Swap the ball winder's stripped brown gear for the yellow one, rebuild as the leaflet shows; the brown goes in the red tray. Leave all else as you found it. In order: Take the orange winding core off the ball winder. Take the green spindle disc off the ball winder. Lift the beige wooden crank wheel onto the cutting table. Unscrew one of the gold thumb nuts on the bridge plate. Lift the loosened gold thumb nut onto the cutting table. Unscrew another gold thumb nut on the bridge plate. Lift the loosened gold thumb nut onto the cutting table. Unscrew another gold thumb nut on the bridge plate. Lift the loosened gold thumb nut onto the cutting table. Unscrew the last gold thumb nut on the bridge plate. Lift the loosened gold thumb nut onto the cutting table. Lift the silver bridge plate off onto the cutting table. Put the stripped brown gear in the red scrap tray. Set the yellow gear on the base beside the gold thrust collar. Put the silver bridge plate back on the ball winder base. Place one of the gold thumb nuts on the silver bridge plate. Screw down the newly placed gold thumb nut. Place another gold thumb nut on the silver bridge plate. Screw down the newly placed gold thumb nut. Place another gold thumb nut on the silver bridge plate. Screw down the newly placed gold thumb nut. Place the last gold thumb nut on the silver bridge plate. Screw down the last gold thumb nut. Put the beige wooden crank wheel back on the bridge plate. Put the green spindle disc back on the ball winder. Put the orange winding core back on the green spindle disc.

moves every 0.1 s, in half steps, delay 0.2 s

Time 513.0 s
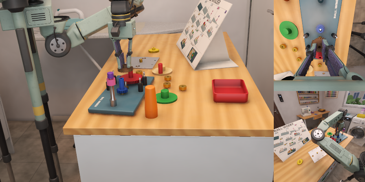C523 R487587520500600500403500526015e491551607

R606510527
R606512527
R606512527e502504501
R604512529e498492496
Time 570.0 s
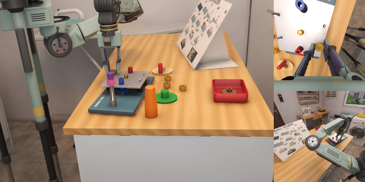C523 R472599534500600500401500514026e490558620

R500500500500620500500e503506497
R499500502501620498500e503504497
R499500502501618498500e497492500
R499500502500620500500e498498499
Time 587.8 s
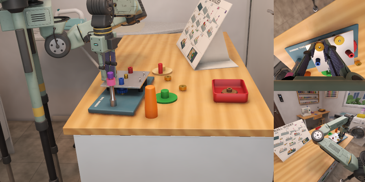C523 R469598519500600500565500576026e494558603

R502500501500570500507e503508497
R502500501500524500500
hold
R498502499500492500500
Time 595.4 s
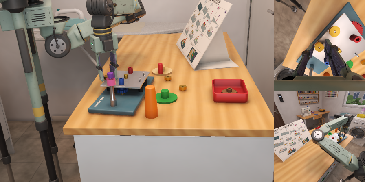C523 R469599519500600500584500554033e493554604

R500502500500378500500e499498502
R500500500500380500500e500500500
R500498500500380500500e499498502
R500500500500380500500e500500500
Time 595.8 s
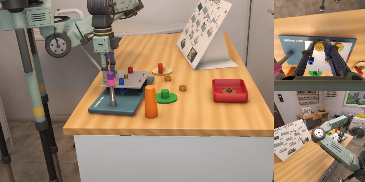C523 R469599519500600500510500599033e491549606

R500502500500378500500e504508498
R500500500500378500500e499498502
R500500500500380500500e499496502
R500500500500378500500e503504500
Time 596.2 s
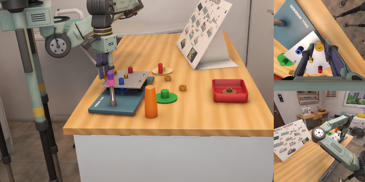C523 R469598519500600500429500570033e491550606

R500500500500380500500e502502501
R500500500500380500500e500500500
R500498500500380500500e499498502
R500500500500382500500e499496502
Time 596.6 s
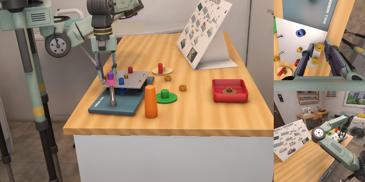C523 R469599519500600500401500488033e491550606

R500500500500378500500e500502500
R500500500500380500500e504508498
R500500500500378500500e499496502
R500500500500378500500e499496502
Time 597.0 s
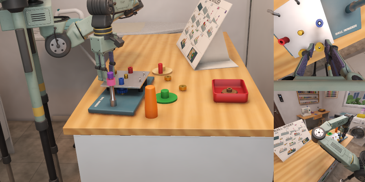C523 R469598519500600500446500416033e491549606

R499500502500380500500e500502500
R500500500500378500500e499498502
R500500500500404500486
R500500500500454500500
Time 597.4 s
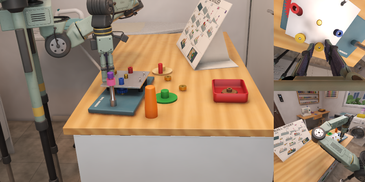C523 R469598519500600500531500405033e491549606

hold
hold
hold
hold
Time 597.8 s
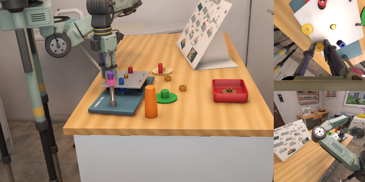C523 R468598519500600500569500428026e489547607

R501500498500500500492
hold
R501500498500528500500
R501500498500576500500e520542489
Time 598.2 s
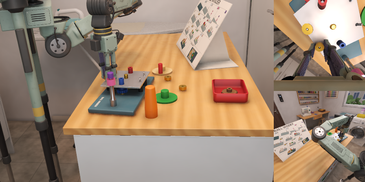C523 R468598519500600500569500428026e489547607

R501500498500610500500
R501500498500620500500
R501500498500622500500e513532490
R501500498500622500500e504510495
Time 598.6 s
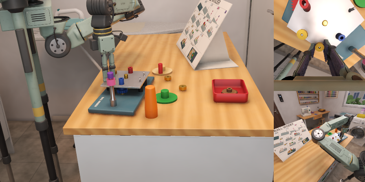C523 R469598519500600500529500404026e492553605

R501500498500622500500e500500500
R501500498500622500500e499498502
R500500500500622500500e503508497
R498500499500622500500e501502498
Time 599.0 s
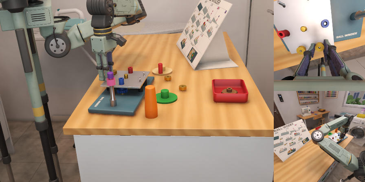C523 R469598519500600500444500417026e494557604

R498500499500622500500e501502498
R498500499500620500500e500500500
R500500500500620500500e497494503
R500500500500622500500e500500500
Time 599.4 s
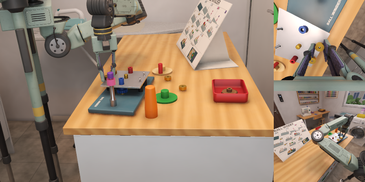C523 R469598519500600500400500492026e494558603

R500500500500622500500e500500500
R500500500500622500500e500500500
R500500500500620500500e501502498
R500500500500618500500e500500500
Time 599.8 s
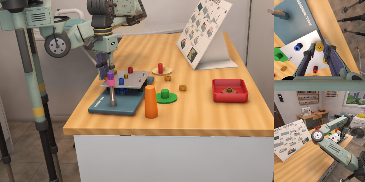C523 R469598519500600500432500573026e494558603

R500500500500622500500e501504498
R500500500500620500500e500500500
R502500501500620500500e497494503
R502500501500620500500e500500503
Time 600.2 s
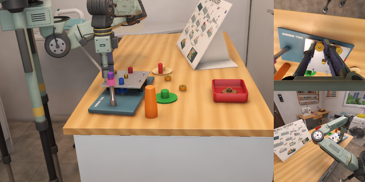C523 R469599519500600500514500599026e494558603

R502500501500620500500e499498502
R502500501500622500500e503508497
R503500500500594500510
R503500500500546500507
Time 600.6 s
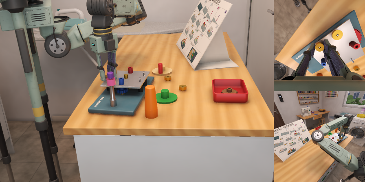C523 R468599519500600500586500552026e494558603

hold
hold
R498500499500472500500
R498500499500426500500
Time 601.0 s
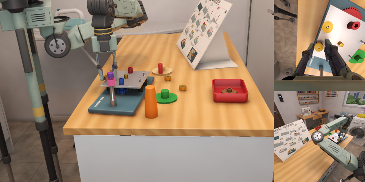C523 R469599519500600500599500511033e495561602

R499500502500392500500
R500498500500382500500
R500500500500380500500e485466511
R500500500498380499500e489476509
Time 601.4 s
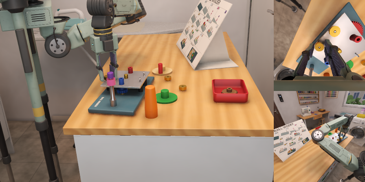C523 R469599519500600500584500555033e493555604

R500500500500380500500e496492505
R500500500500380500500e503506500
R500500500500378500500e503506500
R500500500500380500500e502502501
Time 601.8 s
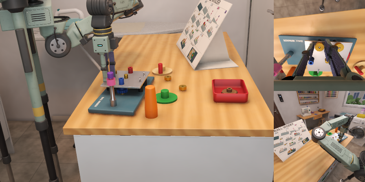C523 R469598519500600500511500599033e490549606

R500500500500380500500e500500503
R500500500500378500500e497496503
R500500500500380500500e500500503
R500500500500380500500e504508498
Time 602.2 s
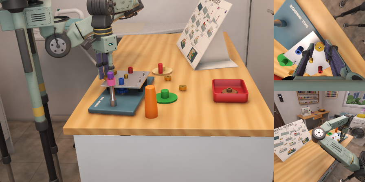C523 R469599519500600500429500570033e491550606

R500500500500380500500e499496502
R500500500500380500500e499498502
R500500500500380500500e502504501
R500500500500382500500e500500500
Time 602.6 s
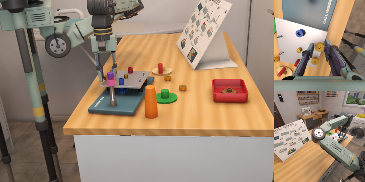C523 R469599519500600500401500489033e491549606

R500500500500382500500e501502498
R500500500500378500500e500498500
R500500500500380500500e497494500
R500500500500378500500e500502500
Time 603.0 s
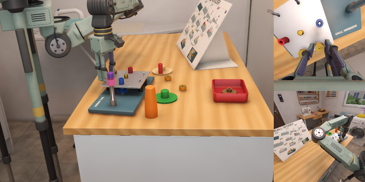C523 R469598519500600500446500416033e491550606

R500500500500380500500e499498502
R500500500500378500500e499496502
R500500500500406500500
R500500500500452500500
